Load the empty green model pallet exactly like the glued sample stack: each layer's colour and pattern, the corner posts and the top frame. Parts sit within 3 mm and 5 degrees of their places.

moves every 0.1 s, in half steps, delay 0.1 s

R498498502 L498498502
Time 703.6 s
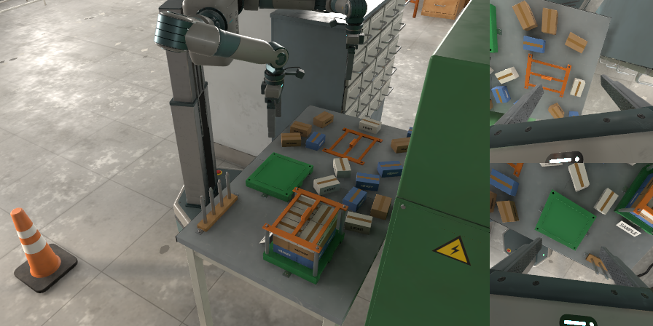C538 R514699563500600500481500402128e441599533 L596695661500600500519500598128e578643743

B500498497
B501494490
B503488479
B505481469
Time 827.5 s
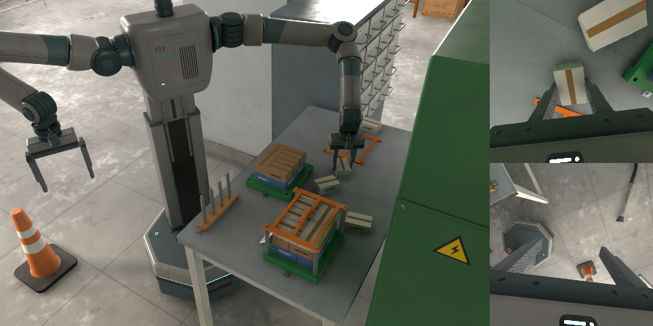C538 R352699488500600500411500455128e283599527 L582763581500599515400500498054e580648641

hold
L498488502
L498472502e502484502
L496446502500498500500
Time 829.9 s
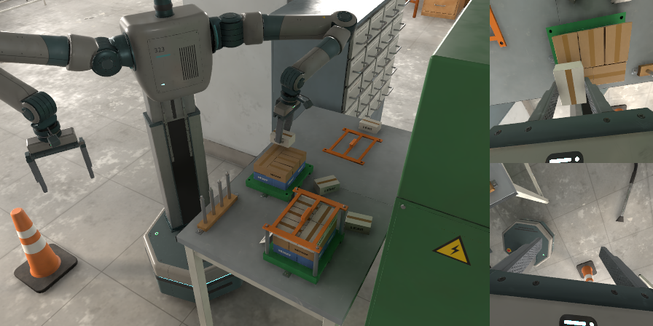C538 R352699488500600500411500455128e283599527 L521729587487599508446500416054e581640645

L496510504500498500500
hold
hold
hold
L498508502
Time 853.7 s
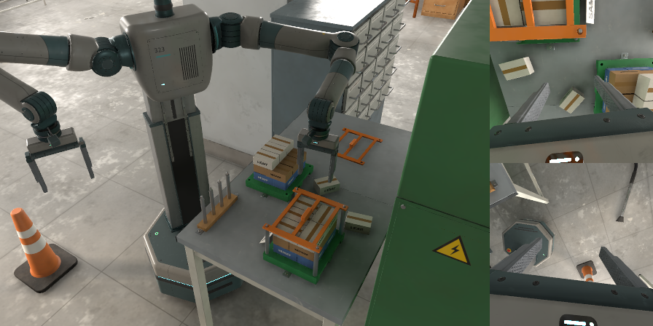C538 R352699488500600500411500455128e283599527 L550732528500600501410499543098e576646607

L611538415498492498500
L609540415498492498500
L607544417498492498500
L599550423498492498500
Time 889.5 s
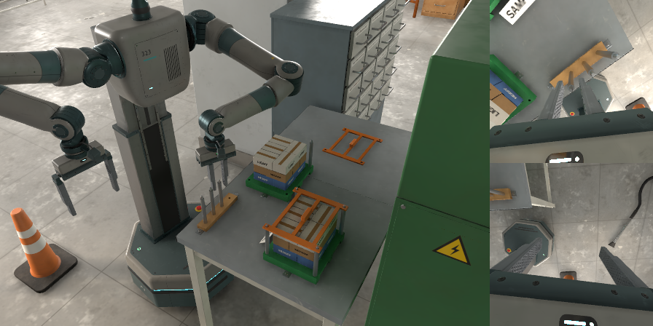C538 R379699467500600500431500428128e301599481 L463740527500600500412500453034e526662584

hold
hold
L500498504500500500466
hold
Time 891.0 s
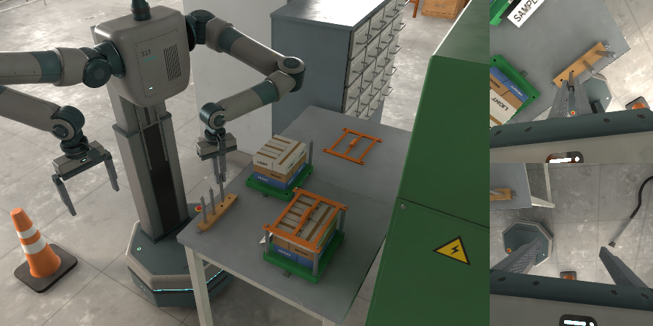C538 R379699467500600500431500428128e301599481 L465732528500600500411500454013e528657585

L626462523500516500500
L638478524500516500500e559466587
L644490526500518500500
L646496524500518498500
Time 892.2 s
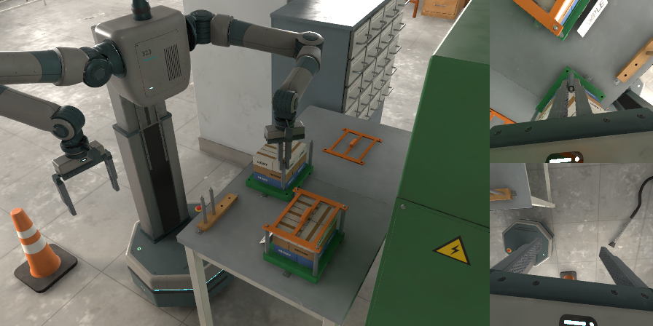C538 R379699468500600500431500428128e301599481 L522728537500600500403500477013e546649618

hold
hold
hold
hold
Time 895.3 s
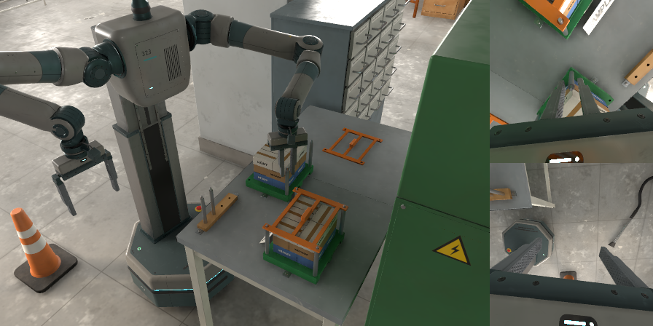C538 R379699467500600500431500428128e301599481 L524734539501600499403501477028e546652620

L440428485500526500500e494456466
L414446479500536500500
L396466473500546500500
L386482471502550500500
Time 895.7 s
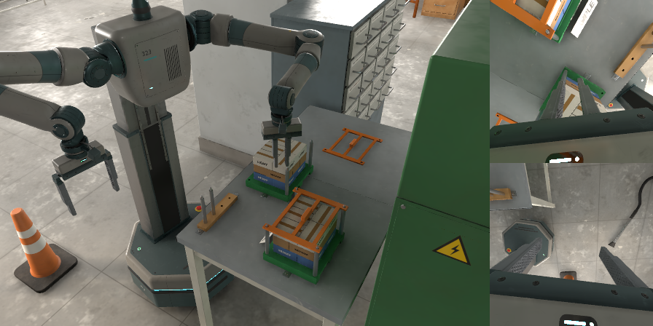C538 R379699468500600500431500428128e301599482 L516723536501600499401501489028e546646616

L382494469502552500504
L382502469500552500500
L382506469500552500500
L380510469500552500500
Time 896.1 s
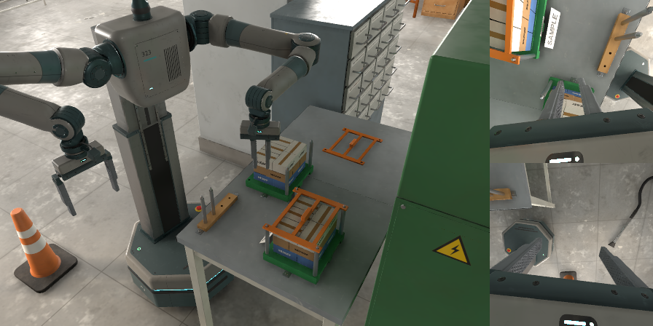C538 R379699467500600500431500428128e301599482 L499721531501600500401501516032e541645604

L380512469500552500500
L380514469500552500500
L382514471500552502503
L384514471500550502500
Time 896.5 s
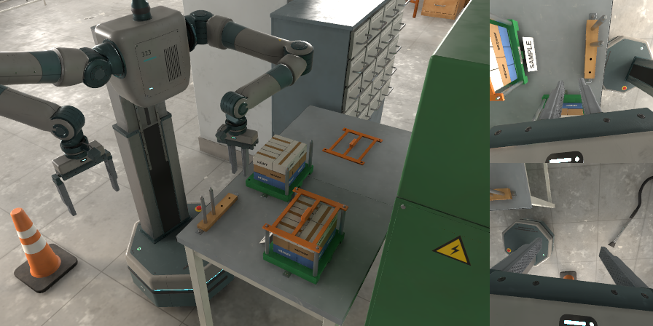C538 R379699467500600500431500428128e301599482 L480723525501600500410501543032e533647590

L392514473500548500500
L406516477500542500500
L424518481500534500500
L448520487498522500500
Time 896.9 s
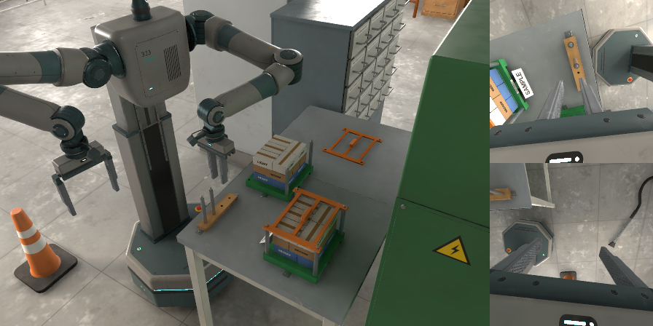C538 R379699467500600500431500428128e301599482 L463726520501600500425501566035e523649578

L470518494498514502500
L486514500
hold
L498502502500500500500
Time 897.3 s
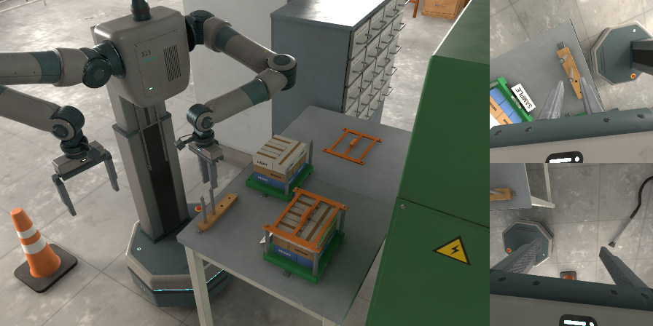C538 R379699467500600500431500428128e301599481 L456729518500600500432500573035e519651574

hold
hold
hold
hold
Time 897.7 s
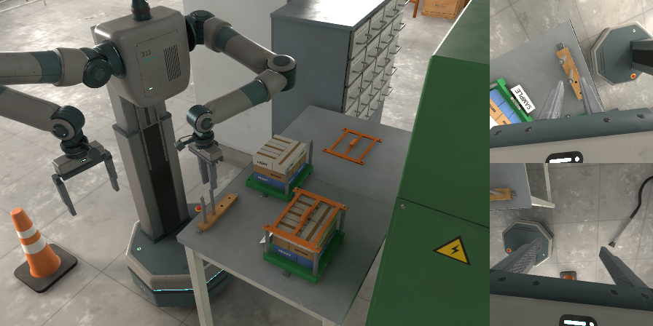C538 R379699467500600500431500428128e301599482 L456729517501600500432500573035e519651573

hold
L502496504
hold
L502496504
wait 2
L502510502
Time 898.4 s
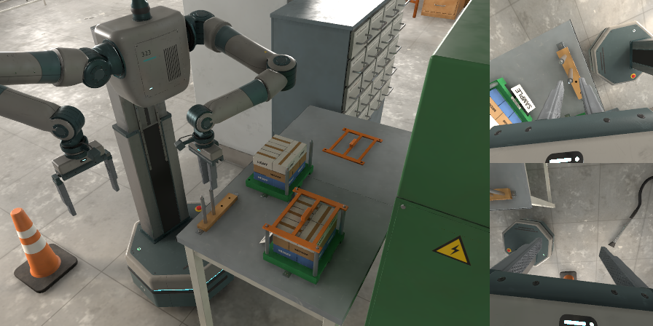C538 R379699467500600500431500428128e301599482 L456729518501600500432500573035e519651573

L502524500
L502540500
L502548500
L500548502
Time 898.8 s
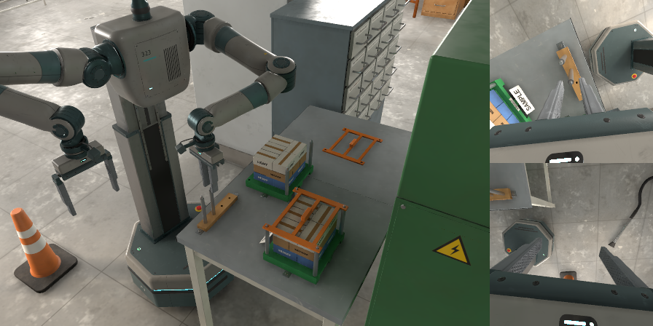C538 R379699467500600500431500428128e301599482 L456733517501600500432500573035e519653573

L500542502
L500530502
L500520502
hold
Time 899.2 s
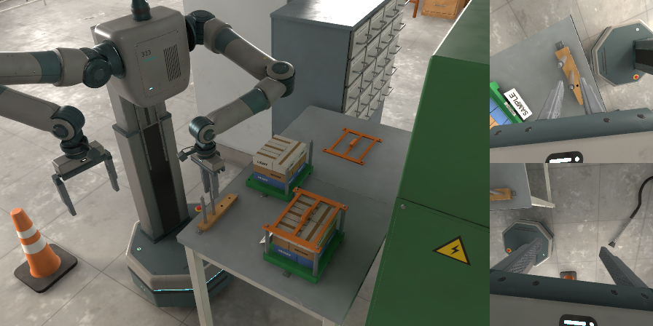C538 R379699467500600500431500428128e301599482 L456740517501600500432500573035e518658574

hold
hold
L500498504498500500465
hold
hold
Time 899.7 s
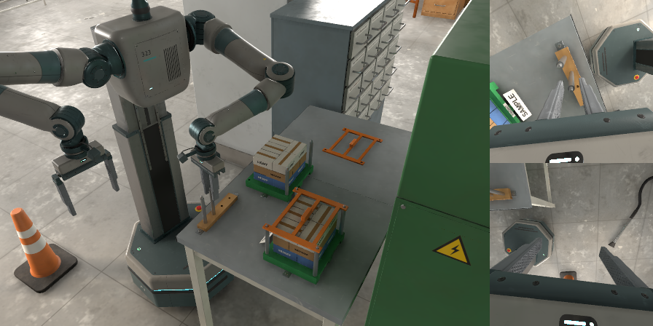C538 R379699467500600500431500428128e301599482 L456741517501600500432501573035e518658574

L500498502
hold
hold
hold
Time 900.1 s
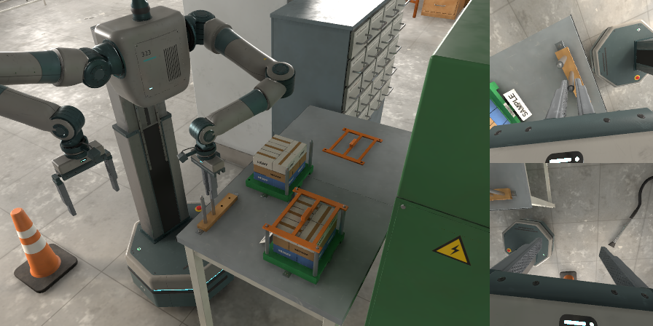C538 R379699467500600500431500428128e301599482 L456741517501600499432501573013e518658574

hold
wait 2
L500486504e500484496
L500472504e502478496
L504446508500502500500
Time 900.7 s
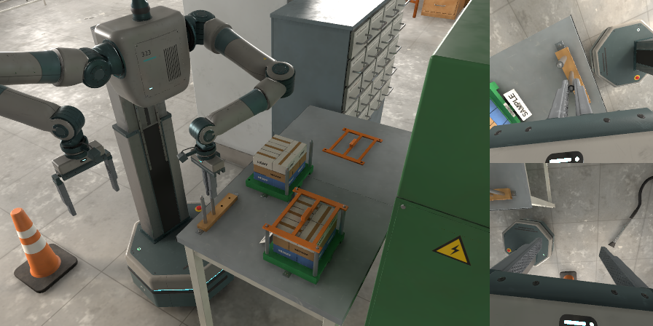C538 R379699467500600500431500428128e301599482 L456740517501600499432501573013e518658574

L512428518500506500500
L530420542502514502500
L551428569502522502500
L569446597502532500500
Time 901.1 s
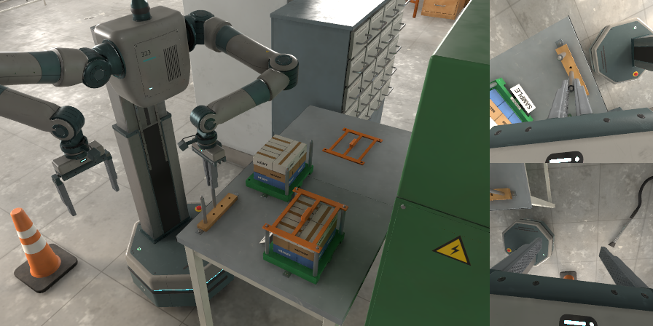C538 R379699467500600500431500428128e301599482 L459730520500600499435501576013e521651575

L581466613500538500500
L587484623502540500500
L589496625502542500500
L589504623502542500500
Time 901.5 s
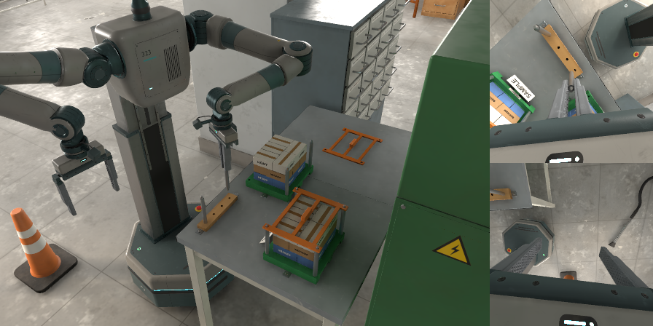C538 R379699468500600500431500428128e301599482 L471724537500600499451501587013e534646590

L585510617502540500500e563486625
L573516603502534500500e551494615
L559522585502528500500e537498594
L539526556502518500500e521508562
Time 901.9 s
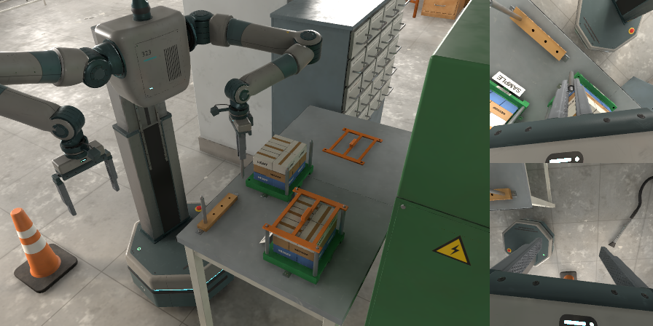C538 R379699468500600500431500428128e301599482 L484726555500600499471501596013e544645611

L524526534e512516538
L510518516e504510514
L504510508500502500500e502508508
hold
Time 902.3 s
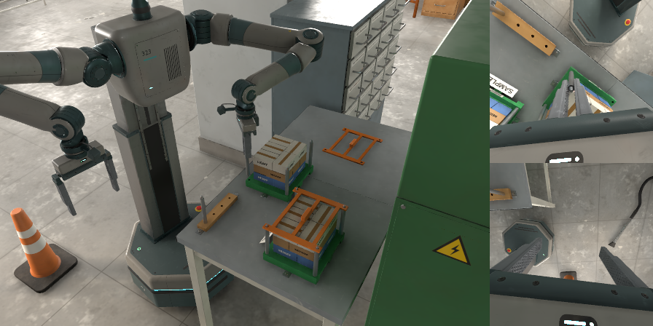C538 R379699467500600500431500428128e301599481 L488730560500600500477500597013e547646619

hold
L500498504
hold
hold
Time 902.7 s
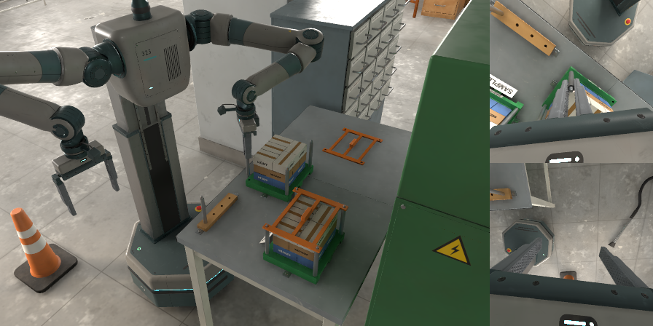C538 R379699468500600500431500428128e301599481 L488730561500600500477500597013e547646620

L502502504
L504506504
L504512504500500498500
L504514504
L502514504
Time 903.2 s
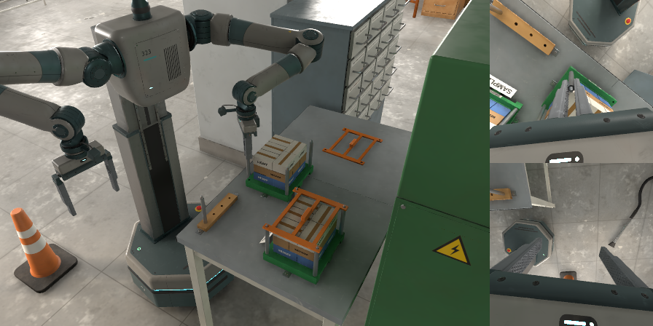C538 R379699468500600500431500428128e301599481 L488732561500600500477500597013e547647620

L500514502
L500514502
L500514502
L500514502
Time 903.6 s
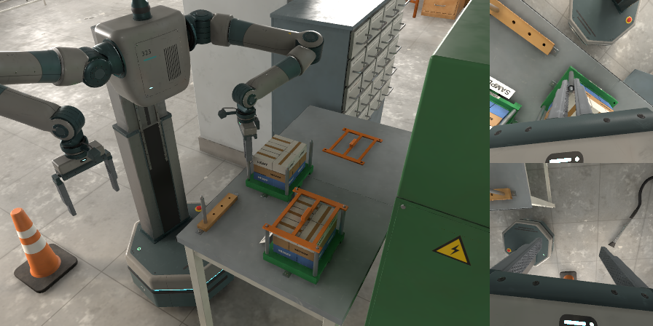C538 R379699467500600500431500428128e301599481 L488734561501600500477500597013e547649620

L500514504
L500514504
L500510504
L500506502
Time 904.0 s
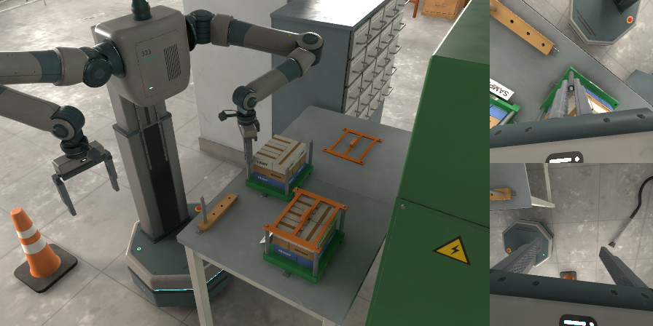C538 R379699467500600500431500428128e301599481 L488736561500600500477500597013e546650620

hold
hold
L500500504
hold
hold
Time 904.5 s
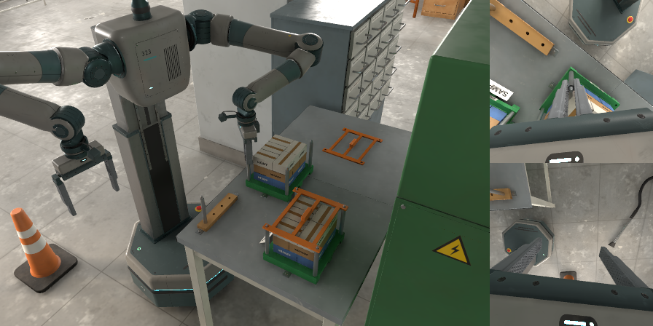C538 R379699467500600500431500428128e301599481 L488737561501600500477500597013e546651620

L500500504500500500515
hold
hold
hold
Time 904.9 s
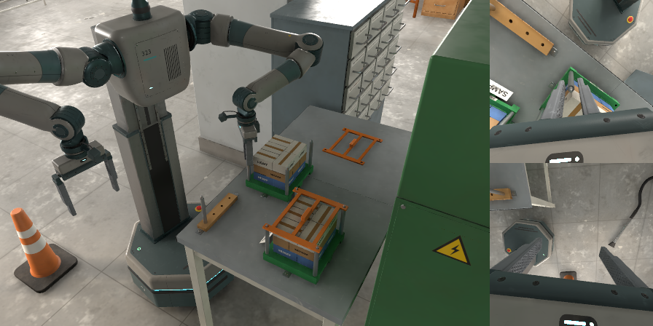C538 R379699467500600500431500428128e301599481 L488737561500600500477500597028e546651620

L500496502
L500486502
L500470502
L498446500498502500500
L494426496498504500500
L482420480500514500500
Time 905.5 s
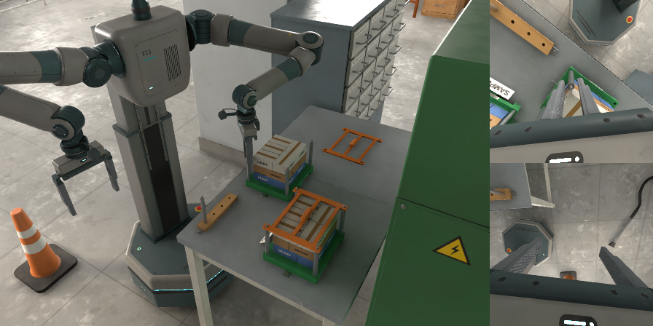C538 R379699467500600500431500428128e301599481 L488734561501600500477500597028e547649620

L468428460500524500500e487448446
L451446437500536500500
L439464423500544500500
L433480415500550500500
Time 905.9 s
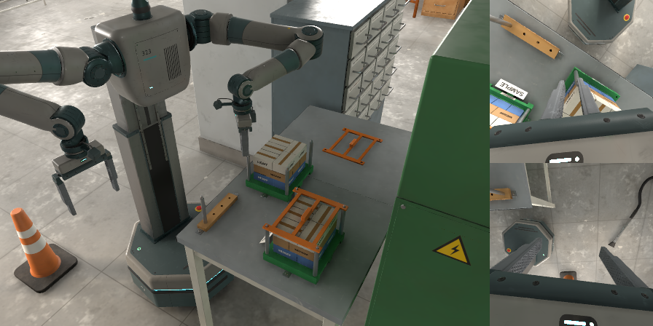C538 R379699468500600500431500428128e301599481 L485722555501600499488501599028e545641613

L431490411500552500504
L431498411500552500500
L429504411500552500500
L429510411498552500500
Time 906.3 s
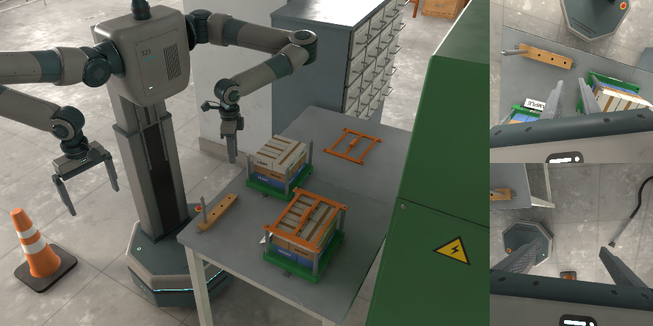C538 R379699467500600500431500428128e302599481 L474720541501600500515500599032e538640596

L429512411498552500500
L431512411498552500500
L431512411498552500503
L433512413498552500500
